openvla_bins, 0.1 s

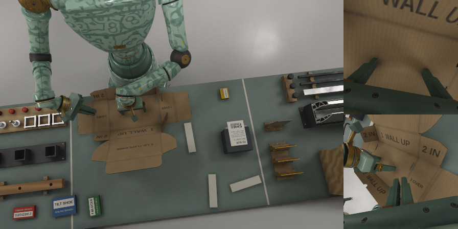R -360 -11 1082, 68 24 70, -54 81 24, 5. L -190 -16 1186, 1 31 95, -99 14 -3, 100. Base. Camera 1160, 0 -25 -97

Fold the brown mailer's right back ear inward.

125 140 125 148 134 142 17 128 128 128 128 128 128 231 128 128 128
